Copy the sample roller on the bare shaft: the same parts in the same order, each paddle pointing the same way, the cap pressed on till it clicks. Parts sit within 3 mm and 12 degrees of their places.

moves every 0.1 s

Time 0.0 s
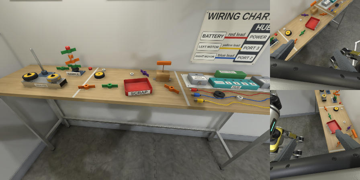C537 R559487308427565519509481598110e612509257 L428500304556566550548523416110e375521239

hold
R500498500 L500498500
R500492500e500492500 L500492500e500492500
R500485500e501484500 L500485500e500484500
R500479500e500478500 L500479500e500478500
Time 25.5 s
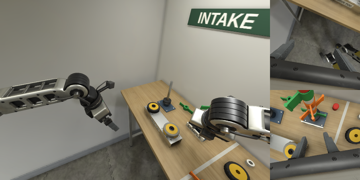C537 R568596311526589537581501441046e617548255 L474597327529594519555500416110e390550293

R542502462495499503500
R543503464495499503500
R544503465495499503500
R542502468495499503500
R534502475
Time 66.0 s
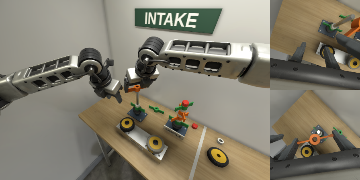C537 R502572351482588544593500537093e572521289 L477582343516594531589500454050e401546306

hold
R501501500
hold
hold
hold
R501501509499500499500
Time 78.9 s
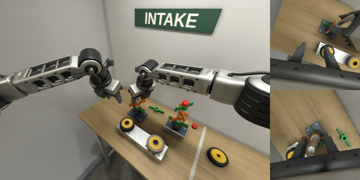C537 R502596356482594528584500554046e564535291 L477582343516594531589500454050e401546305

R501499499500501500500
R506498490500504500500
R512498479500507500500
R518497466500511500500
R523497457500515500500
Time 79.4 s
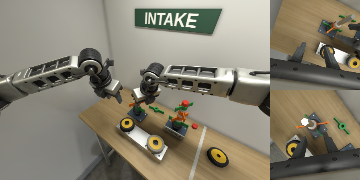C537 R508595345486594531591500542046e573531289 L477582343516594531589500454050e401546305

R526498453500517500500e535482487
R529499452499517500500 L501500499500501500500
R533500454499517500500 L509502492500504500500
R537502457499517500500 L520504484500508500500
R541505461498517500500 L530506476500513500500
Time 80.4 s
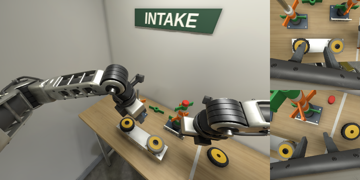C537 R554599308505595532598501481046e612525264 L504588321527594522562500422050e417552315

R556510492500515499500 L540508468500518500500
R556509493500514499500e523504461 L539508467500518500500
R556510493499515500500e519502462 L538508467500518500500
R556510493500515500500 L538509468499518500500
R554513492500514500500 L538511468499517500500
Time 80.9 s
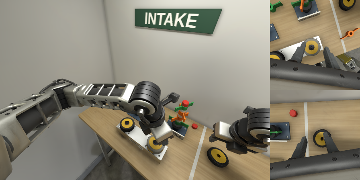C537 R585604305514595529589501454046e625528242 L526593304532594511532500405050e439557319

R554515491499513499500 L538513467500517500500
R552515487499512499500 L537516467500518499500
R551515482500512500500 L536518468500518499500
R549513476500510500500 L535521468500518500500
R546509471500508500500 L534523468500518500500
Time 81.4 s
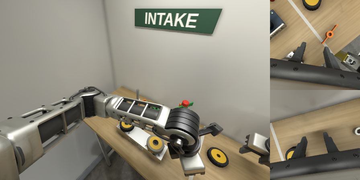C537 R612612295520595525577500437046e629533223 L546603286533594500499500400050e461562317

R543505466500506499500 L532524469500517500500
R541501463500504499500 L529523472500516499500
R537500464501503500500 L523518478500513499500
R533499466 L515512485499509500500
R524499474500501499500 L508506493
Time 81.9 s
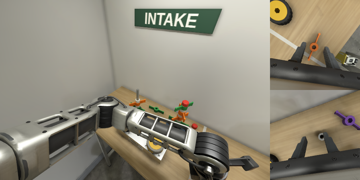C537 R633613276521595524573501432046e626535197 L558612274532594491475500403050e475566311

R514499484500501499500 L502502498
R506500493 L500500500500500499500
R502500498
hold
hold
R498508502499500500500 L499508501
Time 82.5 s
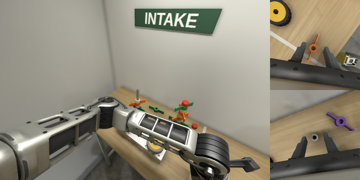C537 R635612273522594524573500432046e625536192 L559613274533594491475500403050e476566310

R497516503 L499516501
R498518502 L499518502
R499515501 L499515502
R500510500 L499511500
R500506500500500500460 L500506500501500501460
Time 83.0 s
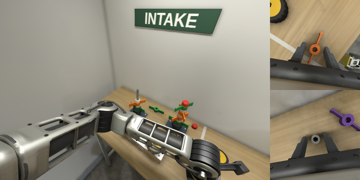C537 R635620274522595523573500432046e626536197 L558620274533594491475500403050e474570309

R500503500500500500460 L500502500500500501460
R500501500500500500465 L500501500500500500460
L500501501500499500490
L500501500500499500490
L500501500500500500490
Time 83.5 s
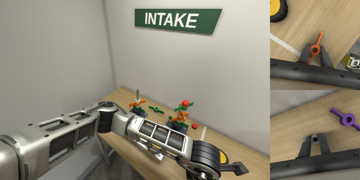C537 R635621274522595523573500432023e626536197 L558621274533594492476500403027e475570309

hold
hold
hold
R494490503500498500500 L498493503500496500500
R486479507500494500500 L494486507500490500500
R475472513500491500500 L490478512500486500500
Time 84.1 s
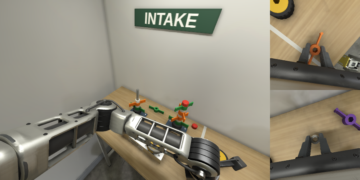C537 R630615276521595525577500436023e626535196 L556617276533594495485500401027e473569310

R466471517500489500500 L488475516500483500500
R460473521500488500500 L485475519500481500500
R457476522500488500500 L483477520500481500500
R456479523500488500500 L482478522500481501500
R455480524500487500500e505491535 L482479523500481501500e494495503
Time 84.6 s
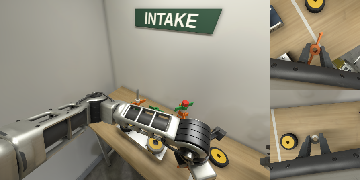C537 R607601288515595529589500455023e628534206 L547604287533594507521500402027e466565314

R455480524500487501500e504487539 L481479523500482500500e485492507
R456479523500488500500 L480480524500482500500
R455480522500488500500 L479482526500481500500
R455479522500488500500 L479484526500481500500
R455479522500488501500 L478484527500481500500
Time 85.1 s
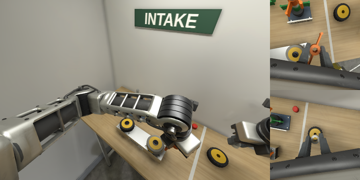C537 R583590300508595531597499477023e628528228 L536594301529594518553500415027e457562318

R455480521500488501500e488484544 L477485528500481501500
R455480521500487501500e484481543 L477487530500481501500
R455479522500487500500 L477487531500482500500
R454480522500488500500 L478487531500482500500e480483506
R456482521500488500500 L480487531501481500500e483479506
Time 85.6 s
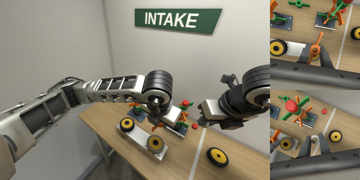C537 R558579311501595532600499500023e619519252 L524586317521594527580500439027e447556320

R467487518500491501500 L482487532501481500500e485480505
R479492513500494501500 L483487533500481500500e485477505
R490496506 L484487533500481501500e489479504
L484486533500481500500e491485502
R500500500 L484486533500482500500e491482502
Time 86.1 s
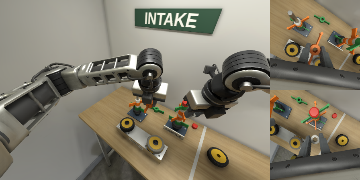C537 R550576316498595532600500508023e612516261 L515579333511594532595500468027e440545322

L484487533500482500500e492480502
L485487532501482500500e498486501
L486488530501483500500
L489491524500486500500
L492495516500490500500e498493500
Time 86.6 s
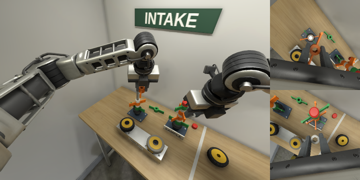C537 R550576316498595532600500508023e612516261 L507573350500594533600500501027e437539323

L496497508e498493500
hold
hold
L500500500
L499500501
L495500508
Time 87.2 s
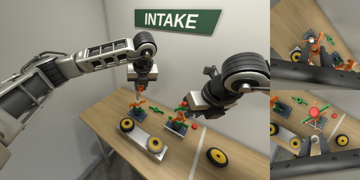C537 R550577316498595532600500508023e612516261 L506573352499594534600500504027e437538323

L491501514500499500500
L492503512
L496505506
L499506502
L500507500
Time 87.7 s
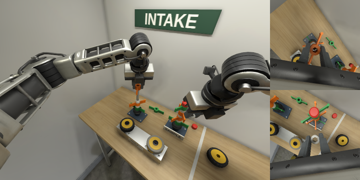C537 R550576316498595532600500508023e612516261 L503575356499594534600500504027e435538323

L500507500
L500508500
L500516500
L500525500
L500530500
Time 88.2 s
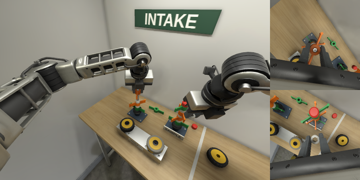C537 R550576316498595532600500508023e612516261 L503583356499594534600500504027e434542322

L500528500
L500520500
L500512500
hold
L500502500
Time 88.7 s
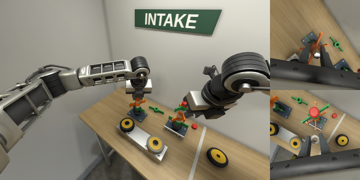C537 R550577316498595532600500508023e612516261 L503592356499594534600500504027e434547321

L500500500
hold
L500500500500500500523
L500499500
hold
hold
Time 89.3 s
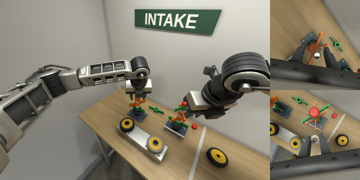C537 R550577316498595532600500508023e612516261 L503592356499594534600500504050e434546321

L500498498
L499490491
R498499501500499500500 L497481482500501500500
R490496507500496500500 L487477473
R479492515500494500500 L476479468
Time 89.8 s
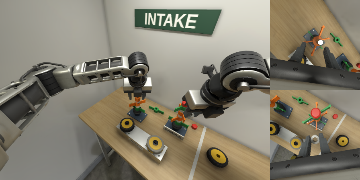C537 R548576317497595532599500510023e611516262 L500585349499594534600500503050e430544321

R468490523500491500500 L464486467
R461490529501489500500 L457492469
R459492533501488500500 L454498471
R459495535501487500500 L455502474499499501500
R460499536501487500500 L462504480
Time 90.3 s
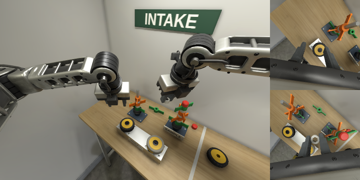C537 R528571333491595530595500530023e594515278 L479581332499594534600500504050e408542312

R461501536501488501500 L472504486
R462503536501488501500 L485503492
R465504534501488500500
R472503527501491500500
R480502519501494500500
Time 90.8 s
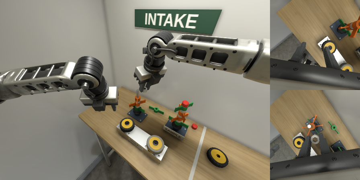C537 R508573350484595528587500550023e572520288 L471582328498594534600500504050e401542306

R490501510
R497500503500499500500
R501500501
hold
R499501501
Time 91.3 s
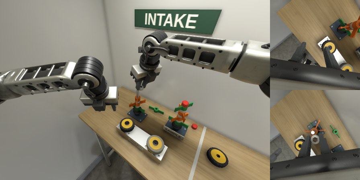C537 R506573353483595528585500552023e569521289 L471582328498594534600500504050e401542307

R494502505
R490503510
R492505508
R496507503
R500507501
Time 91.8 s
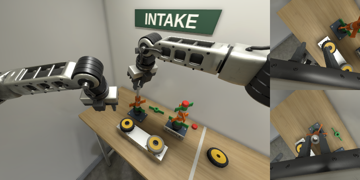C537 R503575356483595527585500552023e564523290 L471582328498594534600500504050e401542307

R500506500
R500508500
R500512500
R500520500
R500524500
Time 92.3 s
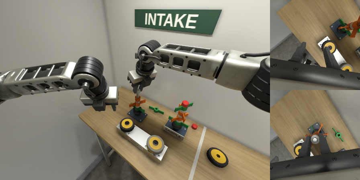C537 R502582356484595527585500552023e564526291 L471582328498594534600500504050e401542307

R500520500
R500512500
R501506500
hold
hold
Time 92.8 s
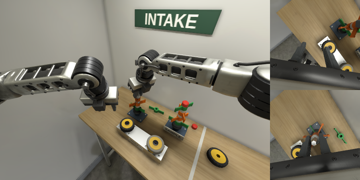C537 R503588356483595528585500552023e564530291 L471582328498594534600500504050e401542307

R500500500500500500523
hold
hold
hold
R503496495500501500500
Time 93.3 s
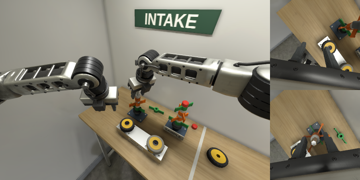C537 R503587356483595528585500552046e564530291 L471582328498594534600500504050e401542307

R509489487501503501500
R517483478501505501500
R526480470502507501500e539477487
R532479466502508501503 Le498497500
R535480466501509501500
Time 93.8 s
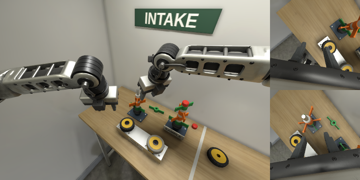C537 R515577342485593533591500542049e581520285 L471582328498594534600500504050e401541307

R537482467501509501500 L507501500500499500500
R539485467501509501500 L519505501499497500500
R542489469502509501500 L533508502499494500500
R545495472502509500500 L544511502498492500500
R547502476502510500500 L550513504497491500500e554499526
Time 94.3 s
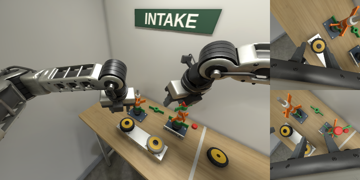C537 R538572325490591539597500526049e604515270 L487586329495595530599500514050e415544316

R549509480501510500500 L551514507498491500500e554496521
R549517487502510500500 L550514511498491499500
R546524495502510500500 L549515514497491498500
R543531502502509500500e518517477 L546517521498491499500
R539535508502509500500e512516484 L543518527498491499500
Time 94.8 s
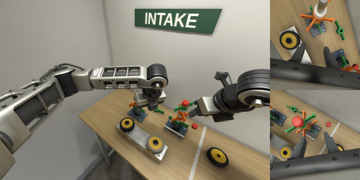C537 R563584322497590544600500507049e619522253 L513595338491596525595501531050e444546323

R534538513502509500500 L538521532498492498500
R529541517503509500500 L532523536499493498500
R523542520503509500500 L526526538499493499500
R519542521502509500500 L522529538499493499500
R513537520502507500500 L516527534499494498500
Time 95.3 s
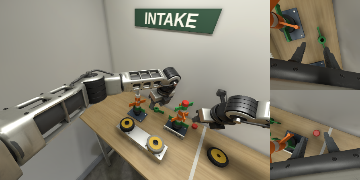C537 R576606332504588547600501491049e619533254 L529608357489597520590501544050e466549320

R508528515502505500500e492512513 L509522526499496498500
R503516509 L504514516500498499500
R501505504501501499500
L500501502
hold
